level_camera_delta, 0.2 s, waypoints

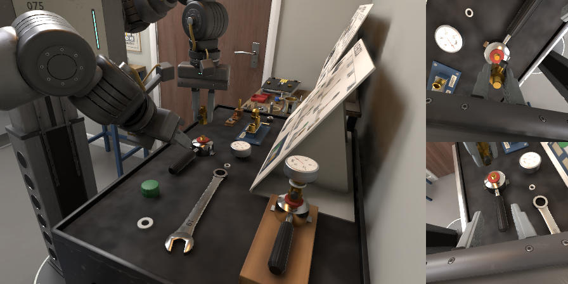R -70 254 500, 36 67 65, 87 0 -49, 46. L -14 244 606, 0 100 0, -99 0 14, 21. Camera 337, 2 46 89, 100 -4 0

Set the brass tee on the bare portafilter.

R500500500500500500500 L500505501500500500489
